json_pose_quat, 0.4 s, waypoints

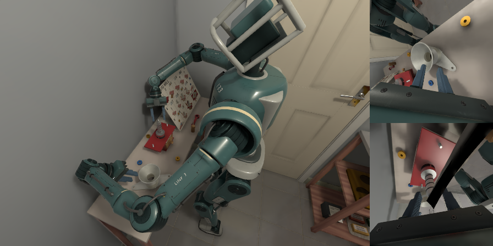R 447 -24 178, -29 45 -85, -84 -55 0, 50. L 406 320 130, -39 -47 -79, 50 61 -61, 28. Base. Camera 44 593 839, 26 -67 -69, -93 -37 0
{"right": {"position": [0.447, -0.024, 0.178], "rotation": [0.133, -0.846, 0.458, 0.241], "gripper": 0.050}, "left": {"position": [0.406, 0.320, 0.130], "rotation": [0.108, -0.317, -0.892, 0.305], "gripper": 0.028}, "base": [0.000, 0.000, 0.000]}

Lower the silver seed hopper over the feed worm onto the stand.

{"right": {"position": [0.476, -0.017, 0.130], "rotation": [0.042, -0.935, 0.333, 0.111], "gripper": 0.051}}
